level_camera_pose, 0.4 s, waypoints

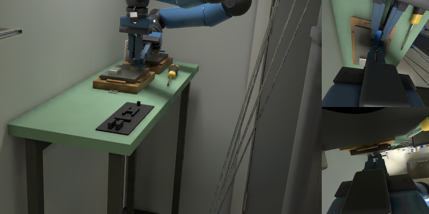R -53 310 1412, -24 50 -83, 96 0 -28, 15. L -66 288 1361, 0 100 0, 97 0 -24, 9. Base. Camera 376, 2 32 95, 100 -6 0
R487577603476550417596500472015 L484572590500600500597500476009 B500500500

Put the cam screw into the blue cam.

R487577603476550417596500472010 L483573591500600500597500476000 B500499500
